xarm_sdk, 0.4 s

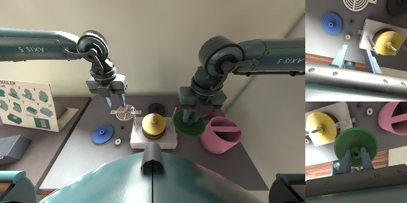R 312 -129 267, 0 -1 -100, -1 -100 1, 24. L 381 145 263, 0 0 -100, 0 -100 0, 45. Base. Head 0 46. Camera 109 0 558, 70 0 -72, 0 -100 0
right.set_servo_cartesian([311.6, -129.5, 267.1, 179.6, -0.1, -0.6])
right.set_gripper_position(183)
left.set_servo_cartesian([381.2, 144.5, 263.1, -179.9, -0.1, -0.2])
left.set_gripper_position(346)
base.move(0.0, 0.0, 0.0)
head.move(0.0, 45.9)

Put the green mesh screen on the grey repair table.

right.set_servo_cartesian([295.9, -168.6, 182.0, 179.5, 0.0, -0.6])
right.set_gripper_position(0)
left.set_servo_cartesian([380.4, 48.5, 273.1, -179.9, 0.1, -0.2])
base.move(-0.2, 0.0, 0.0)
